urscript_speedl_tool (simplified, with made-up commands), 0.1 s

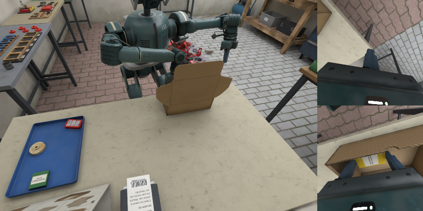R 99 574 627, 4 98 -20, 98 1 21, 84. L 401 478 817, 8 98 -15, 62 7 78, 0. Base. Camera 618, 1 73 68, 100 -1 0

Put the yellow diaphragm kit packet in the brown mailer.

right: speedl(in_tool([0.015, -0.001, 0.070, 0.01, -0.03, 0.00]), a=5)
right: rq_move(26)
left: speedl(in_tool([0.000, 0.000, 0.000, 0.00, 0.00, 0.00]), a=5)
left: rq_move(254)
set_base([0.000, 0.000, 0.00])
